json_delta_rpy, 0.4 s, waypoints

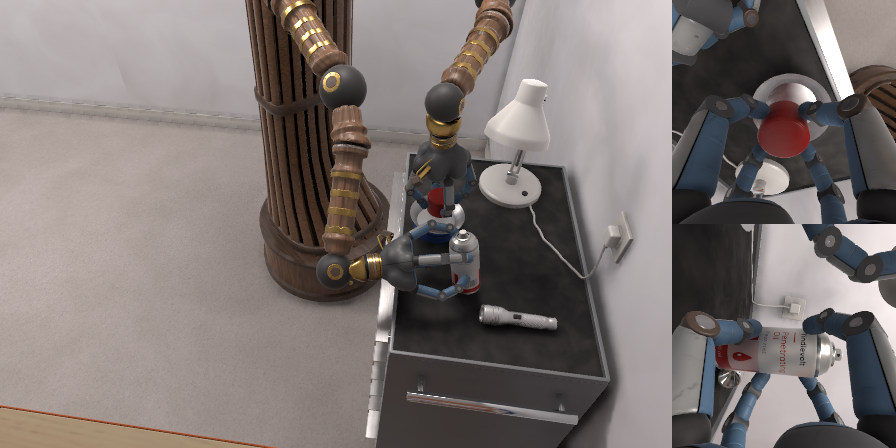R 913 -270 1069, 50 86 2, 48 -30 82, 80, tips 0 -51 177, 50 -5 177, -5 49 178, -48 6 177. L 756 -176 1071, 9 6 -99, -49 -86 -10, 58, tips 0 39 178, 39 0 178, 0 -39 178, -39 0 178. Camera 1356 -937 2005, -55 40 -74, 59 80 0

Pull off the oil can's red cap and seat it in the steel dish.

{"right": {"position": {"x": 22.8, "y": 12.5, "z": -9.4}, "rotation": {"roll": -0.3, "pitch": 11.0, "yaw": 0.2}, "grip": 0.34, "thumb": {"thumb_x": -1.0, "thumb_y": 24.3, "thumb_z": -9.4}, "index": {"index_x": -36.2, "index_y": 24.8, "index_z": -17.0}, "middle": {"middle_x": 25.5, "middle_y": -34.2, "middle_z": -17.1}, "ring": {"ring_x": 34.0, "ring_y": -26.0, "ring_z": -17.0}}, "left": {"position": {"x": -4.4, "y": 5.7, "z": -46.0}, "rotation": {"roll": 0.0, "pitch": 1.8, "yaw": 0.0}, "grip": 0.22, "thumb": {"thumb_x": 0.0, "thumb_y": -26.1, "thumb_z": -13.1}, "index": {"index_x": -34.8, "index_y": -0.3, "index_z": -18.8}, "middle": {"middle_x": -0.2, "middle_y": 35.4, "middle_z": -19.5}, "ring": {"ring_x": 35.6, "ring_y": 0.8, "ring_z": -19.5}}}
